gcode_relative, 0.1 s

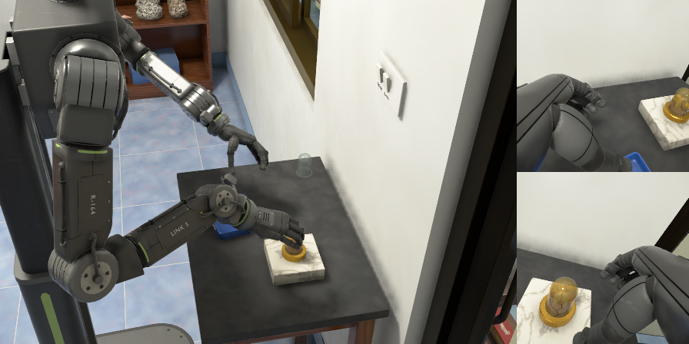R 410 -163 137, 28 25 -93, 91 -38 17, 68, tips 13 -1 104, 18 79 105, 3 81 105, -10 81 102, -24 82 89. L 392 73 148, 0 -68 -73, -100 0 0, 65, tips 13 -1 105, 18 -78 105, 3 -80 105, -10 -78 102, -24 -79 90. Base. Camera 127 -1109 1088, 19 76 -62, 97 -24 0

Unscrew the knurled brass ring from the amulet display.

T1 G91 G1 X7.3 Y5.6 Z-0.5 A-2.3 B2.8 C0.3 S67.6
T1 M100 (index) 0.0 0.9 0.1
T1 M100 (little) -1.1 -1.5 1.3
T2 G91 G1 X0.0 Y0.0 Z0.0 A0.0 B0.0 C0.0 S59.8
T2 M100 (thumb) 0.0 -4.1 0.1
